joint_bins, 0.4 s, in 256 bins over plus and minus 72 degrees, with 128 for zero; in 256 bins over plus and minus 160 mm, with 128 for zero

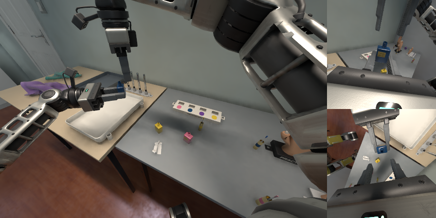R joints 115 6 -91 62 112 -103 147, 483 -3 265, -1 0 -100, 100 2 -1, 51. L joints 51 35 -45 86 137 -59 107, 491 29 194, -4 -100 0, -100 4 0, 30. Torso joints 306. Base. Head -16 41. Camera 121 -23 408, 73 -21 -65, -27 -96 0

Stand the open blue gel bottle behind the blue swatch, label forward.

128 126 127 123 127 127 129 118 129 123 126 128 125 132 130 47 128 128 128 128 128 128
